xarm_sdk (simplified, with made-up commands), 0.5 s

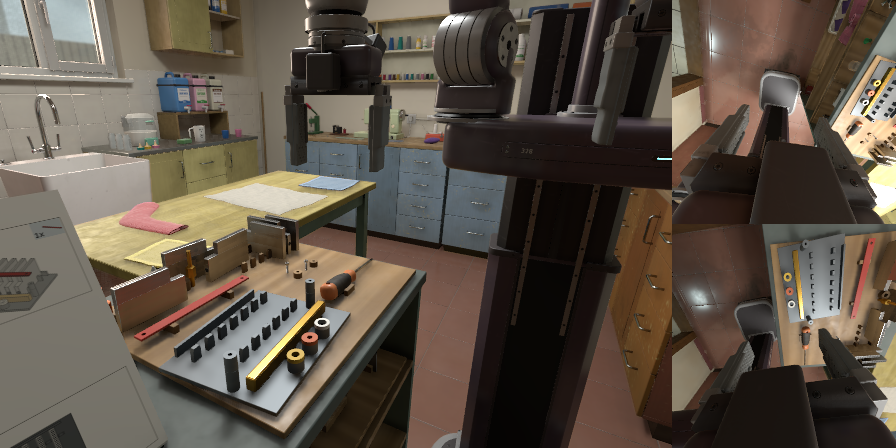R 319 -317 292, 0 0 -100, 0 -100 0, 94. L 352 -1 339, 0 0 -100, 0 -100 0, 94. Base. Camera 743 -133 365, -87 -38 -33, -40 92 1
right.set_servo_cartesian([319.0, -316.9, 291.6, -179.9, 0.2, 0.0])
right.set_gripper_position(850)
left.set_servo_cartesian([352.4, -1.0, 338.6, -179.8, 0.2, 0.0])
left.set_gripper_position(850)
base.move(0.0, 0.0, 0.0)

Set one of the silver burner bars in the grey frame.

right.set_servo_cartesian([318.0, -316.8, 291.9, -180.0, 0.1, 0.0])
left.set_servo_cartesian([351.3, -0.9, 338.9, -179.9, 0.1, 0.0])
base.move(70.9, -19.6, -3.6)
